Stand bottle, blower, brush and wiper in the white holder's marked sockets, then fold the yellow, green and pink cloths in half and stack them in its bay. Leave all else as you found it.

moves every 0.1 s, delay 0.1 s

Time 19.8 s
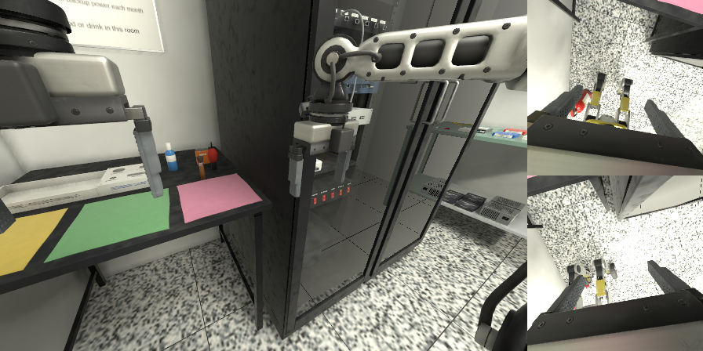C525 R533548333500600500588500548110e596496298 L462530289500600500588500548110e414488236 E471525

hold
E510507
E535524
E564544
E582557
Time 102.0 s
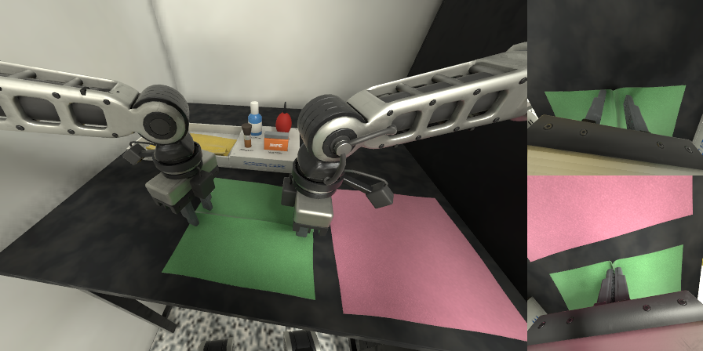C542 R524583298499600500482500402002e595513300 L473583307500600500544500590031e407510283 E495542

L501503500500500499490
L500503500500500500490
L500503501500500500490
L500503501500500499494
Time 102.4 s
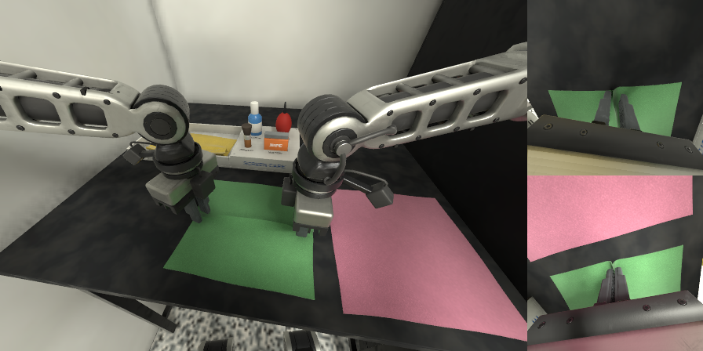C542 R524583298499600500482500402002e595513299 L473583307500600500544500590012e407510283 E495542

L500504500500500499494
L500504500500500500495
hold
L500503501
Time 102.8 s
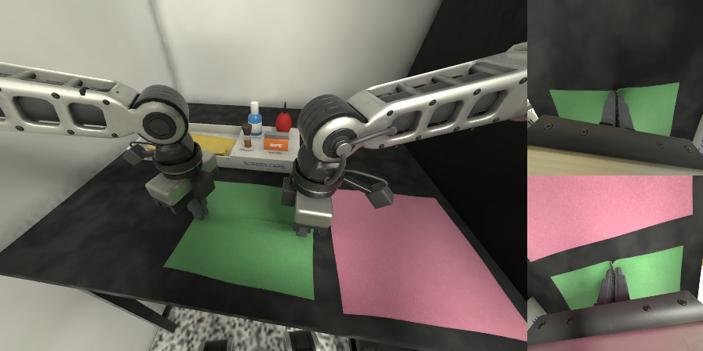C542 R524583298499600500482500402002e595513300 L473583307500600500544500590002e407510283 E495542

hold
hold
R500495499 L500495500
R500485499 L500485500
R500470500 L500470500
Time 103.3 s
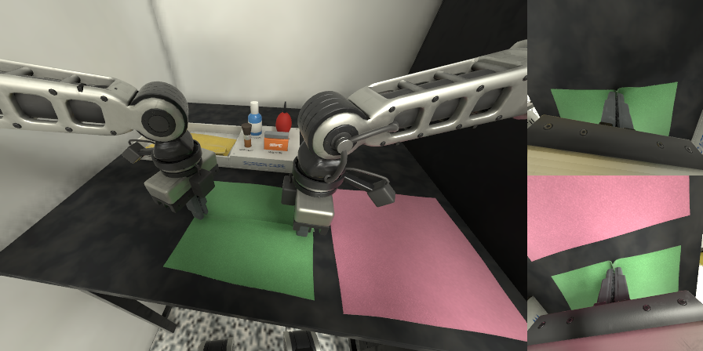C542 R524579298500600500482499402002e595511299 L473580307500600500544500590002e407509282 E495542

R500460501500499499500 L499460501
R497457503 L496457503
R491458506 L490458506
R481464514e481481501 L480463513500499500500e492489486
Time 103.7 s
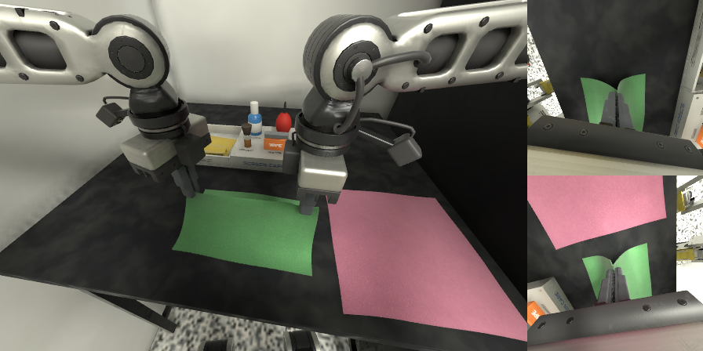C542 R523563299500600500483500402002e595506296 L471564308500600500544500590002e406504279 E495542

R470471521500499500500 L469470520e489494486
R462479527 L461479525500499501500e488500488
R458486530500499500500 L458486528500499501500
R458489531 L457488529
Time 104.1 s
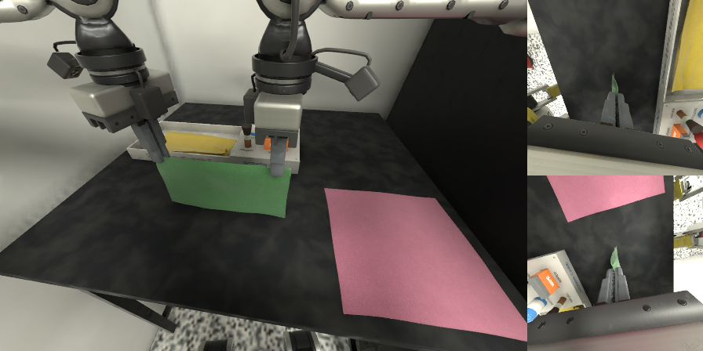C542 R506551310500600499484499401002e577499300 L455551319500600500543500590002e400502272 E495542

R457489531501499500500 L457489529500499500500
R457489531 L457488529
R457490531500499500500 L457488529500499501500
R458490530500499500500 L458489528500498501500
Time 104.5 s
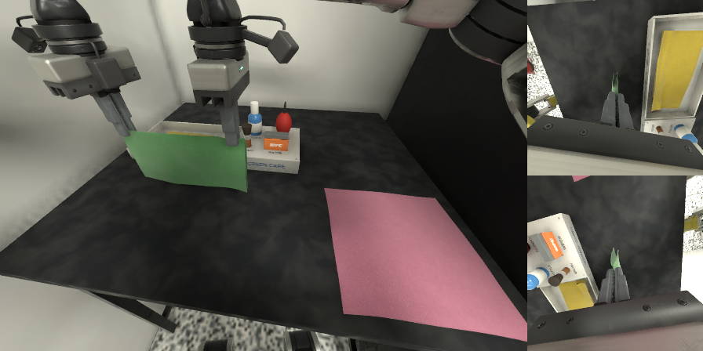C542 R490546322500600499485499401002e561499302 L438546331501600500542500591002e398504272 E495542

R461490529501499500500 L461490526e506498505
R471493522 L471492519
R482496514501499500500 L482494512
R492499507 L492497506
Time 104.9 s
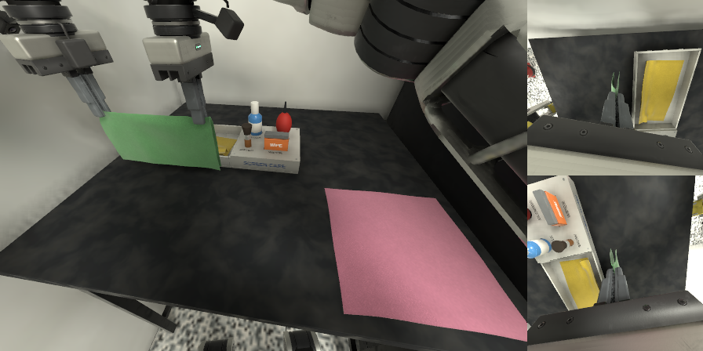C542 R475542333501600499487499401002e538502300 L423542340501600499541500591002e400504274 E495542

R498500503
hold
hold
hold
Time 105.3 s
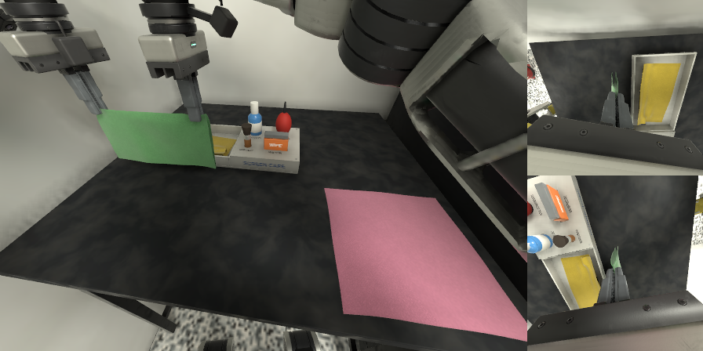C542 R474542334501600499487499401002e534503299 L422541341500600500541500591002e401504275 E495542

hold
hold
hold
hold
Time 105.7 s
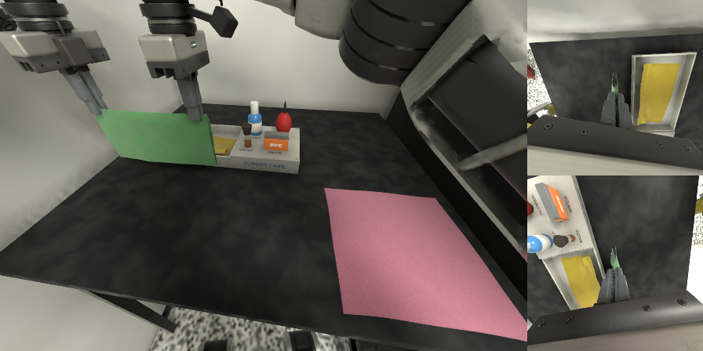C542 R474542334501600499487499401002e534503299 L422541341500600500541500591002e401504275 E495542

hold
hold
hold
hold
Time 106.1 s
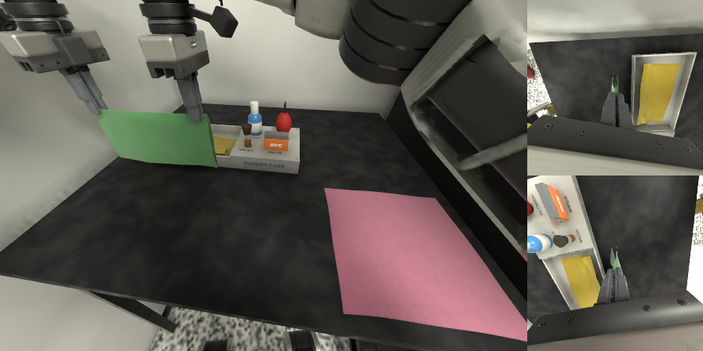C542 R474541334501600499487500401002e534503299 L422541341500600500541500591002e401504275 E495542

hold
hold
hold
hold
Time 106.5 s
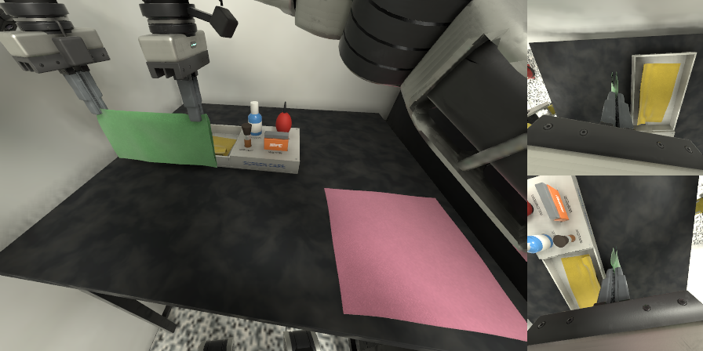C542 R474542334501600499487500401002e534503299 L422541341500600500541500591002e401504275 E495542

hold
hold
hold
hold
R500500509505500500500 L500500510503500500500
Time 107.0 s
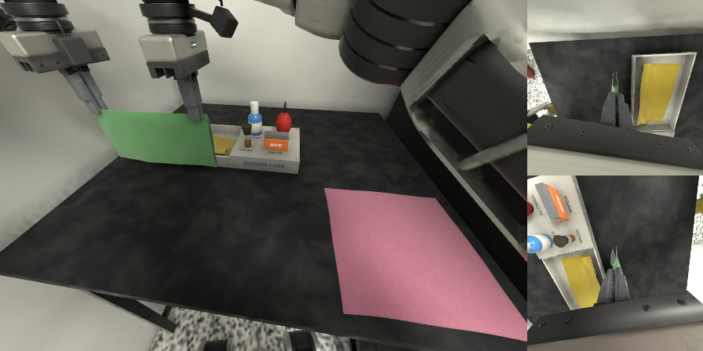C542 R474542334501600499487499401002e534503299 L422541341500600500541500591002e401504275 E495542

R501499520510500499500 L501499521507500499500
R503499532515500498500 L502499532510500499500
R503499541520501497500 L502499540513500498500
R503498545522501497500 L503499545514500498500
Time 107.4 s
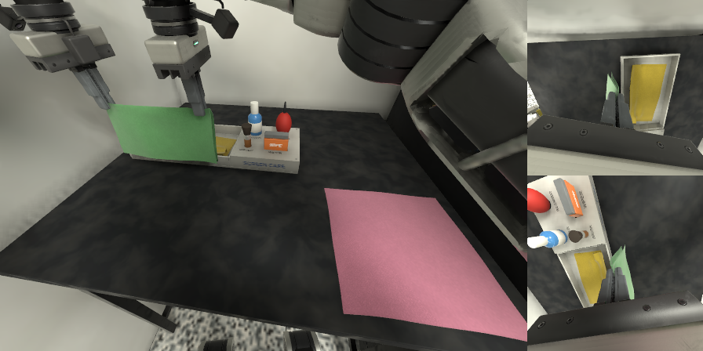C542 R474541342502599513487514402002e533502298 L422541350501600509540491591002e404505277 E495542

R503498546523500497500 L502499546515500499500e516502514
R504499546523500497500 L503499546516500499500
R504500546522500497500 L503500545517500498500
R504503544520500498500 L503503544517500498500
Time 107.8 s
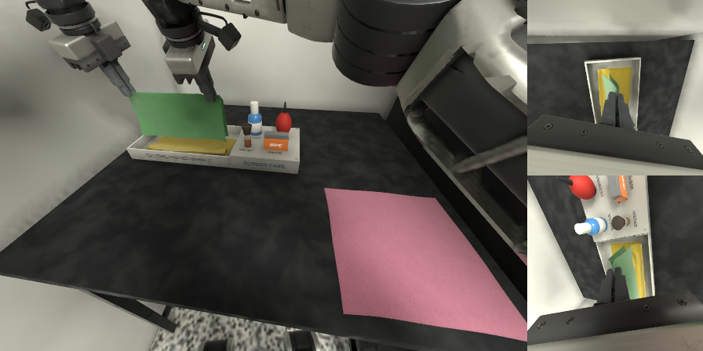C542 R475541362507589545488546412002e531503297 L424541370504595531540470587002e410507284 E495542

R504507541517500498500 L503506541517500498500
R505511537515500498500 L504510537516500498500
R504516530512500498500 L503516530513500498500
R502524514504500500500 L501523514505500499500e498511502
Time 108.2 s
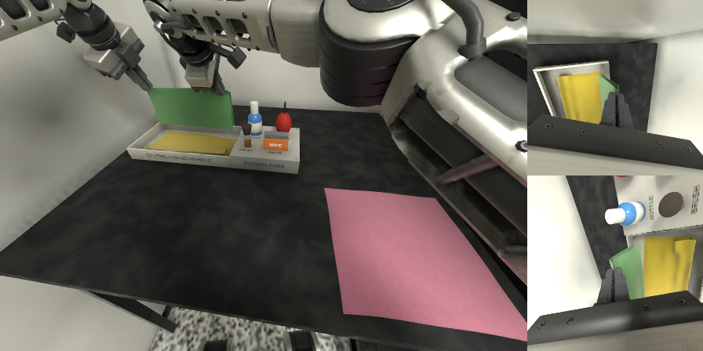C542 R477543380509574567490568427002e528508299 L425544388507585552539449577002e414513289 E495542

R500530497497500501500 L499529497498500501500e493507498
R499531485491500501500 L498530485494500501500
R497530478487500502500 L496530478491500501500
R496529475485500502500 L496529475490500501500
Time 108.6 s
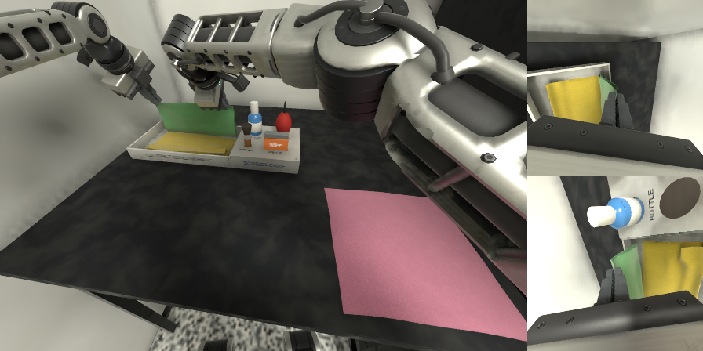C542 R477555381509575565490566425002e530513301 L425555388507585552539449577002e411517288 E495542

R497529476484500502500 L497529475490500501500
R497529476484500502500 L496529476490500502500
R497528476485501502500 L496528476490500502500
R497525478487500502500 L497524478491500501500
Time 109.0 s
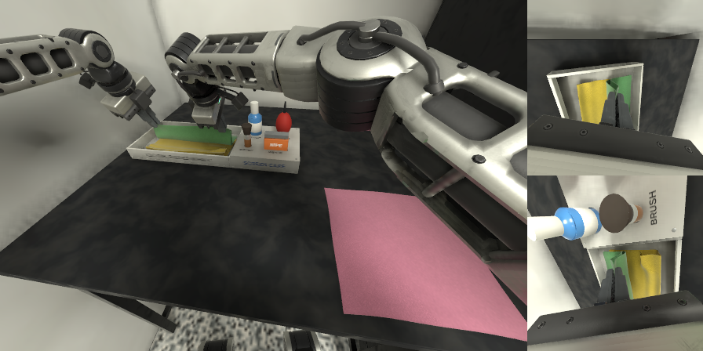C542 R476568370506589546488546412002e531517303 L424568377505592539540462584002e406520285 E495542

R498521482489500501500 L497520482492500501500e496502497
R498515486492500501500 L498515486493500501500e499500499
R498510489494500501500 L498509489494500501500
R500504494 L499505493
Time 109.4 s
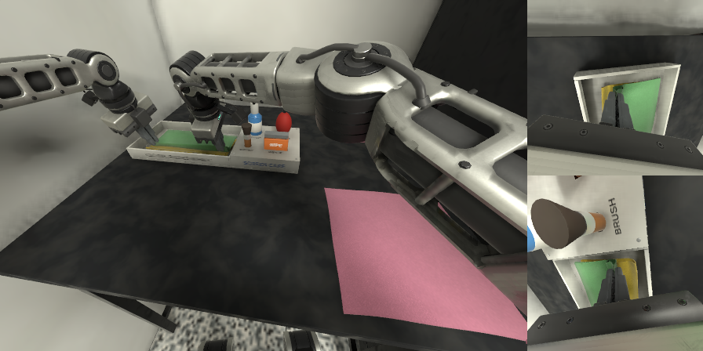C542 R475577362504595531487531406002e531521304 L423577369504596528540473588002e404521284 E495542

R500501498 L500502498498500500500
hold
hold
R500500499500500500511 L500500499500500500511
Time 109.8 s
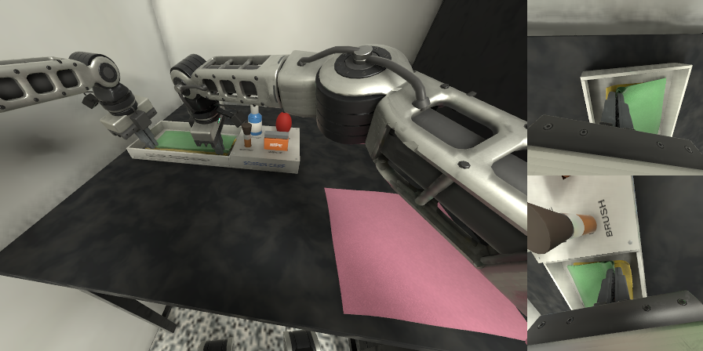C542 R474579360504596528487528405002e532521304 L422579367503597524540477589002e404521284 E495542

R500500498 L500500498
R500499495 L499499495
R500497492 L499497492
R499494489e503489500 L499494490
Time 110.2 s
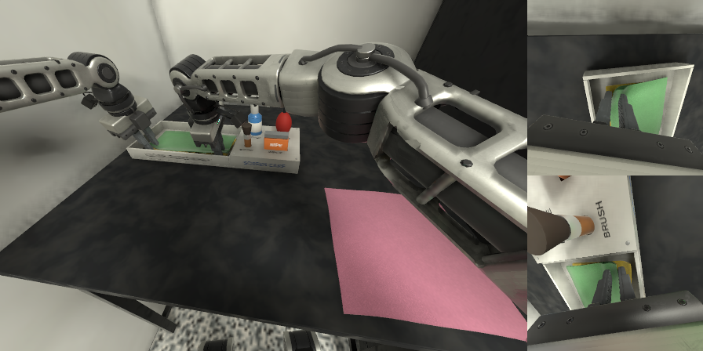C542 R474579359504596528487528405013e533520304 L422579366503597524540477589013e403521283 E495542

R498490488499500499505 L499489489500500500505
R499479491 L499479491
R499468493499500500513 L499467492498500501513
R499456493 L500454492495500501500
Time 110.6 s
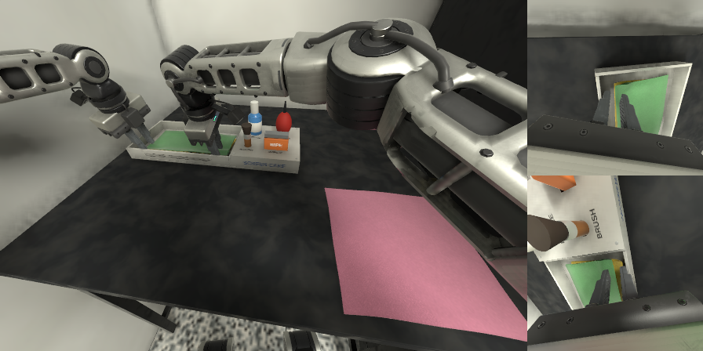C542 R474573354504596527487528405018e534515303 L422574362503597524540477589018e400519279 E495542

R500450493499499500508 L501448490493498500509e513476504
R508458499496493498500 L507458484492492498500e510477500
R516468503494486496500 L515468475491486497500
R520484505494481495500 L521484469492481495500
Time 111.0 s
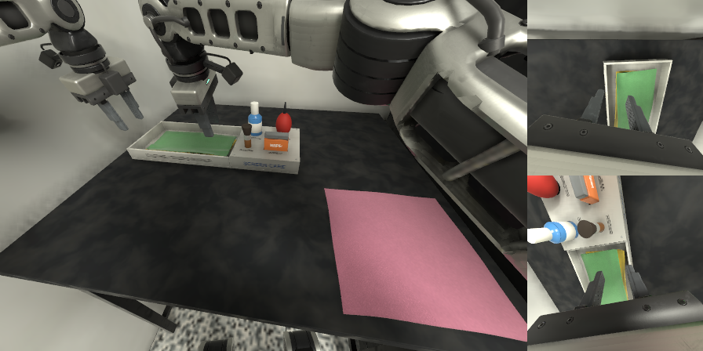C542 R475554353504597525491525404039e534507301 L423554357503599516535484592040e403510279 E495542

R521498508494479494500 L524498468494479494500
R516504507495483494500 L520504474496482495500
R510503504497489496500 L514503483498488496500
R505501502499494498500 L508502492499494497500
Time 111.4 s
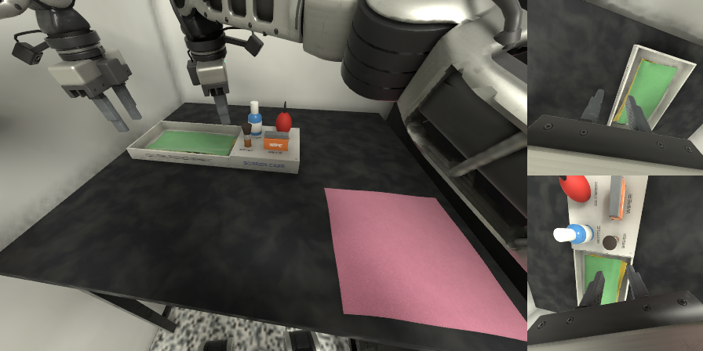C542 R483550355506598517521516403039e536507302 L432550344507599508506492599040e399507275 E495542

hold
L500501500
hold
hold
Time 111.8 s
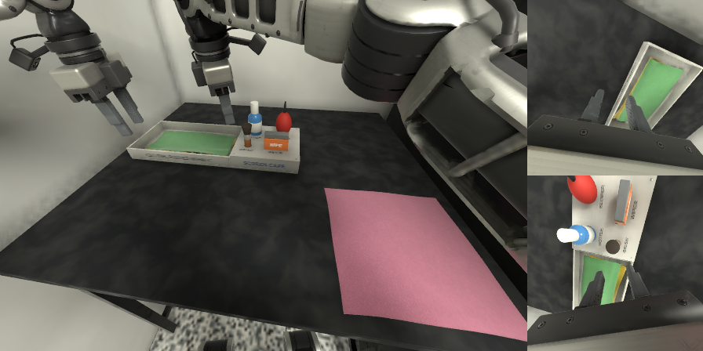C542 R485551356507598517526515405039e536508302 L434551342509599508501492600040e398508274 E495542

hold
B499500496
B499500485
B500500475
R502501501 L501500501 B501500475
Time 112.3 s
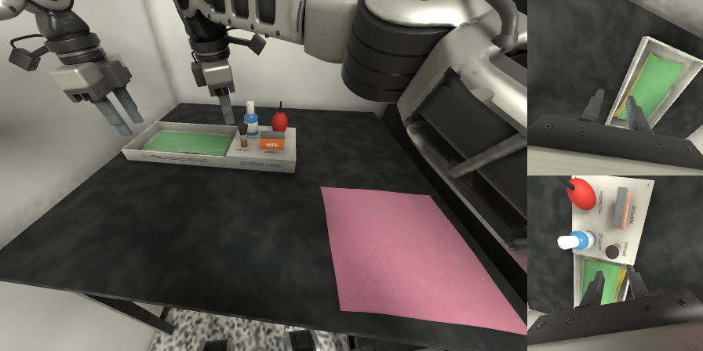C542 R485551356507598517526515405039e535508302 L434551342509599508501492600040e398508273 E495542

B500500486
R499500500 B498500492
R498499499 L499500499 B496500486
B493500474
